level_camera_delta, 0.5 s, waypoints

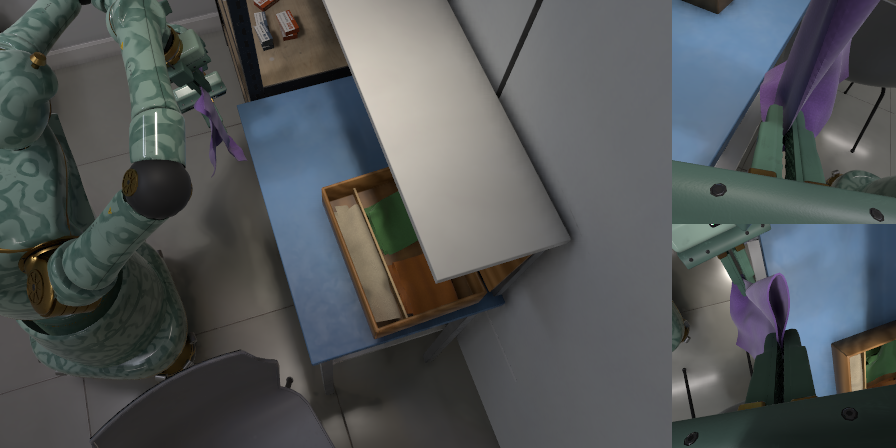R -258 876 665, 28 95 11, 89 -31 33, 3. L -264 1066 687, 45 47 -76, -86 -1 -51, 5. Base. Camera 1144, 0 92 40, 100 0 0

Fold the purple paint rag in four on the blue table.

R500500500500500500497 L499502500500500500503 B500500500
